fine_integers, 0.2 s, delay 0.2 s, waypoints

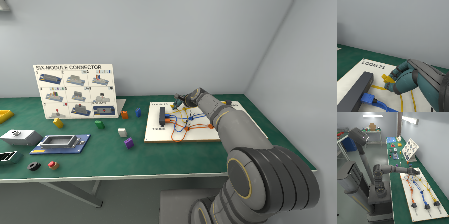R 520 105 70, 11 55 -83, 98 -20 0, 11, tips 13 28 104, 17 52 105, 4 51 105. Base. Camera 23 156 475, 75 -2 -66, -3 -100 0
51982,10531,7009,-20905,-16977,-6381,1051,1312,2836,10438,1704,5169,10497,356,5124,10529,0,0,0

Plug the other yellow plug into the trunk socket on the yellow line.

52261,11237,5973,-20801,-18325,-4489,0,1312,4736,9738,1680,3953,10070,335,4382,10142,4,-33,-5
